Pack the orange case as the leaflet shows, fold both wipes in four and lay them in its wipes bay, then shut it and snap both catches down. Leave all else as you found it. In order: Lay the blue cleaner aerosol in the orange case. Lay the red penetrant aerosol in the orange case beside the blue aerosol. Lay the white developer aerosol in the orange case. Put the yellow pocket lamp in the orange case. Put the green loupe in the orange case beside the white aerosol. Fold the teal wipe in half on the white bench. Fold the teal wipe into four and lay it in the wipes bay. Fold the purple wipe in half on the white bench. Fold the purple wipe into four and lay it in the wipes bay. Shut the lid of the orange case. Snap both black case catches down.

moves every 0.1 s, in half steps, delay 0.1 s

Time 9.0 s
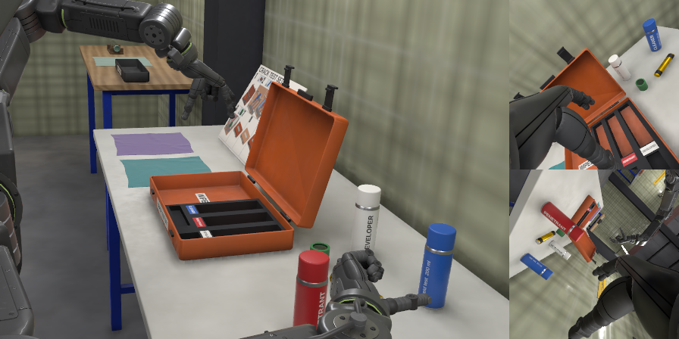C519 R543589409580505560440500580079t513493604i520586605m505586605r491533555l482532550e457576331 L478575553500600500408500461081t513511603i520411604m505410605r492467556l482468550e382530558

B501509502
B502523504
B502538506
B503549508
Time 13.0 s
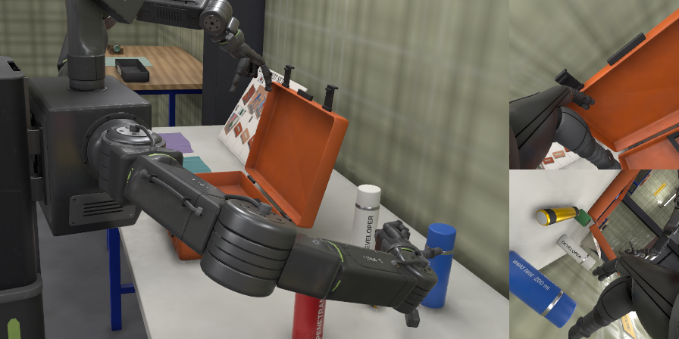C519 R574615490573505568432504573079t513493604i520586605m505586605r491533555l482532550e500579408 L500575627500600500411500455081t513511603i520411604m505410605r492467556l482468550e404530626

R500552503505506504500
R502530503
hold
hold
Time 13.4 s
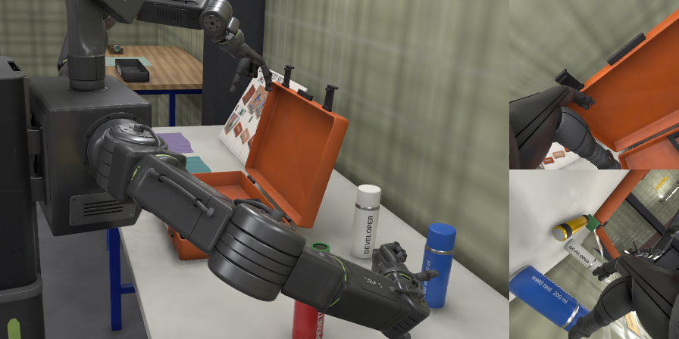C519 R574624490575504566434500575079t513493604i520586605m505586605r491533555l482532550e502581410 L500575627500600500411500455081t513511603i520411604m505410605r492467556l482468550e404530626

R498498501
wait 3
R512506511t500503500i500499500m500498500
R528512522t500504500i500497500m500495500
R542518536t500504500i500497500
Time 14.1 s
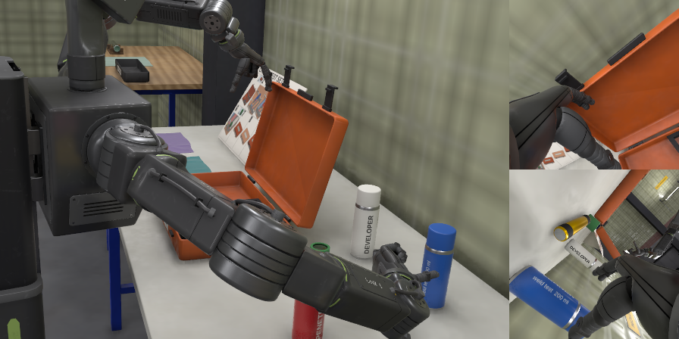C519 R574624490575505566434500575078t513494605i520585606m505585605r491533555l482532550e503581411 L500575627500600500411500455081t513511603i520411604m505410605r492467556l482468550e404530626

R549520542i500497500e550514550
R549514542t500507501i500498500m500497500l500501500e548512552
R545506539t499500500i500499500m500499500e546508551
R537502535t500499500m500501500
